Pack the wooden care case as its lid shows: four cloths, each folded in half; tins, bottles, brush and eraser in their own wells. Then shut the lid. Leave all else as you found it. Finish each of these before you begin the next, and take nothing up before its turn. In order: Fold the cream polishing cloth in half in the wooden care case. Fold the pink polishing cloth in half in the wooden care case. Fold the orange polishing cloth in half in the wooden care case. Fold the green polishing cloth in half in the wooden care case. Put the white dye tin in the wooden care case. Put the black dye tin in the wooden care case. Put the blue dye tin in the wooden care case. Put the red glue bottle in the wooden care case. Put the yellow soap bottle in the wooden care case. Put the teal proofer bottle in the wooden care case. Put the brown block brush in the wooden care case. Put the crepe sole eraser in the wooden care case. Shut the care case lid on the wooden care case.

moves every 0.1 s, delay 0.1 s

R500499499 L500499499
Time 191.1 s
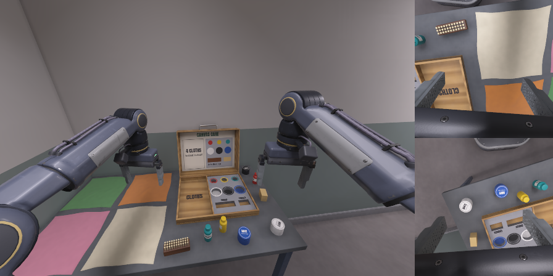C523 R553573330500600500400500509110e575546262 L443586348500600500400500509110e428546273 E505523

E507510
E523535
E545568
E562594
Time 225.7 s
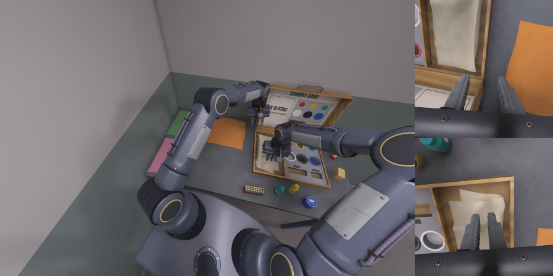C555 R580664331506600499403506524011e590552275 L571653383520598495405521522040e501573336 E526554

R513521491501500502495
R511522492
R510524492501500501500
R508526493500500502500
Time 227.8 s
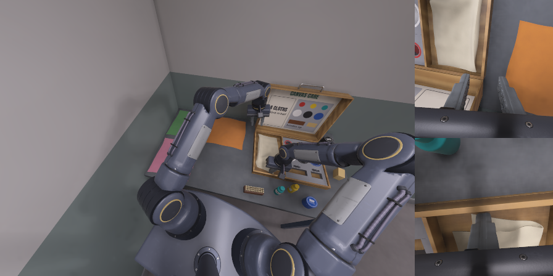C555 R589690325500600500403500525000e599566282 L571653382520598495405521522040e501573336 E526554

hold
R499501499
hold
R500501499
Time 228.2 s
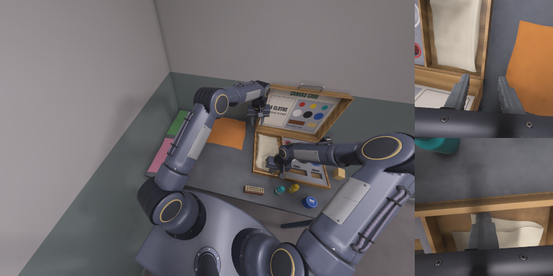C555 R589690325500600500403500524000e599566282 L571653382520598495405521522040e501573336 E526554

R501501499
R503501499
R505500499
R506500499
R505501499
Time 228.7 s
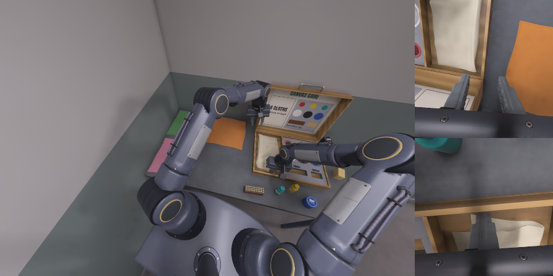C555 R590690325500600500403500524000e600567282 L571653383520598495405521522040e502573336 E526554

R504500499
R504500499
R505500499
R505500499
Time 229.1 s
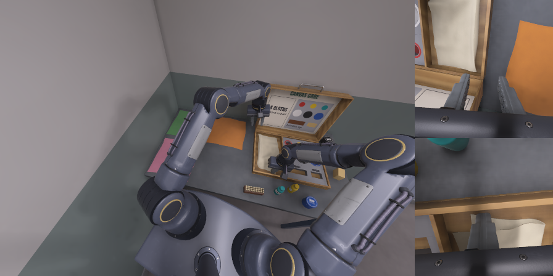C555 R593690325500600500403500524000e601567281 L571653383520598495405521522040e501573336 E526554

R505501499
R504500499
R504500499
R503500499
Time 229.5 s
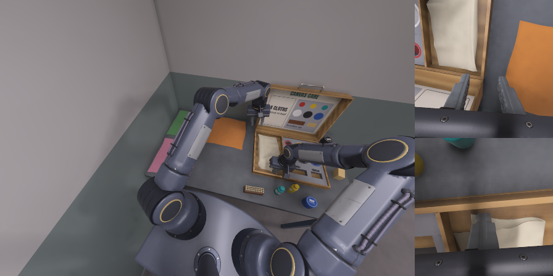C555 R595690325500600500403500524000e602567281 L571653383520598495405521522040e501573336 E526554

hold
hold
hold
R499495499
R500490500
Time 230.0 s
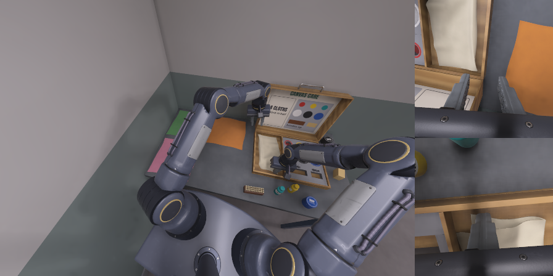C555 R595690325500600500403500524000e603567280 L571653383520598495405521522040e501573336 E526554

R501488501500501500500
R502489502
R507491505
R512494508
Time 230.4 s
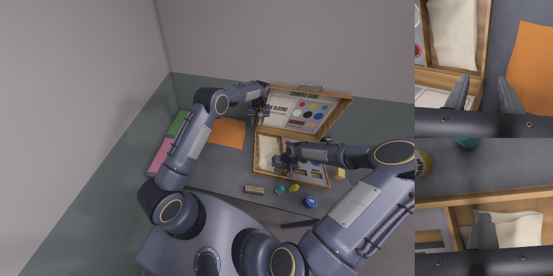C555 R596686325500600500403500525000e603565278 L571653382520598495405521522040e501573336 E526554

R514498509
R513502509
R510505507
R506508504
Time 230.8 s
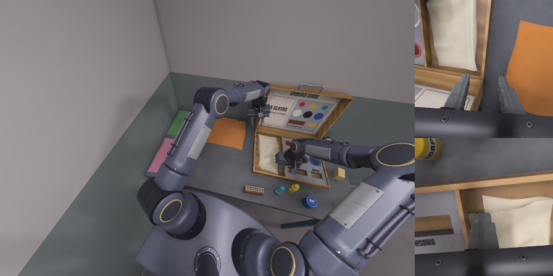C555 R602685329500600500403500525000e605567278 L571653383520598495405521522040e501573336 E526554

R503510502
R501510500
R499506499
hold
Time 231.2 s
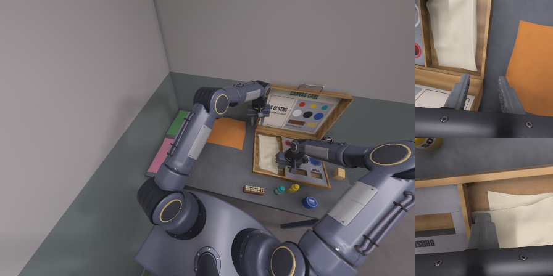C555 R604690330500600500403500525000e606571280 L571653382520598495405521522040e501573336 E526554

hold
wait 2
R499500499500499500500
hold
hold
